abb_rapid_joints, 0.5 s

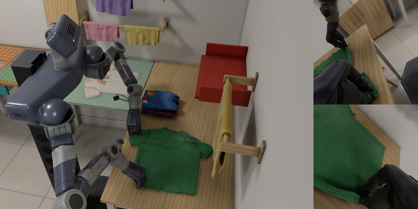R joints 61 65 -129 126 8 -71 86, 362 -148 817, 1 0 -100, 100 5 1, 0, tips 13 40 125, 22 51 126, 4 52 125, -13 47 122, -28 49 109. L joints 84 75 -127 124 89 -39 -52, 260 143 832, 0 -7 -100, -12 99 -7, 0, tips 14 -39 125, 22 -49 125, 6 -48 125, -13 -47 122, -28 -49 109. Torso joints 568. Base. Camera 591 -945 1982, -13 75 -64, 99 17 0
T_ROB_R: MoveAbsJ [61.4,65.4,-128.6,125.8,8.2,-71.2,85.9], vmax, fine, tool0;
T_ROB_R: g_MoveTo 0.0;
T_ROB_R: Set_thumb [13.3,40.0,124.8];
T_ROB_R: Set_index [21.6,51.0,125.9];
T_ROB_R: Set_middle [4.0,51.7,125.2];
T_ROB_R: Set_ring [-12.6,46.6,122.1];
T_ROB_R: Set_little [-28.0,48.6,109.4];
T_ROB_L: MoveAbsJ [84.3,75.1,-127.2,124.0,88.8,-39.1,-52.5], vmax, fine, tool0;
T_ROB_L: g_MoveTo 0.0;
T_ROB_L: Set_thumb [13.7,-38.8,124.6];
T_ROB_L: Set_index [21.9,-48.5,125.1];
T_ROB_L: Set_middle [6.1,-48.5,125.2];
T_ROB_L: Set_ring [-12.5,-46.8,121.7];
T_ROB_L: Set_little [-27.7,-49.0,109.1];
Set_torso [567.9];
Set_base [0.0,0.0,0.0];

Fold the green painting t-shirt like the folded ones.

T_ROB_R: MoveAbsJ [59.6,67.3,-123.2,125.4,16.9,-72.1,82.9], vmax, fine, tool0;
T_ROB_R: Set_thumb [19.7,75.7,106.5];
T_ROB_R: Set_index [18.9,31.0,116.4];
T_ROB_R: Set_middle [4.7,42.1,120.7];
T_ROB_R: Set_ring [-12.6,46.5,122.1];
T_ROB_R: Set_little [-27.9,48.6,109.4];
T_ROB_L: MoveAbsJ [82.1,78.7,-119.9,127.5,83.4,-40.8,-30.7], vmax, fine, tool0;
T_ROB_L: Set_thumb [19.2,-74.0,106.5];
T_ROB_L: Set_index [18.8,-29.3,115.7];
T_ROB_L: Set_middle [5.1,-39.4,120.4];
T_ROB_L: Set_little [-27.7,-48.9,109.1];
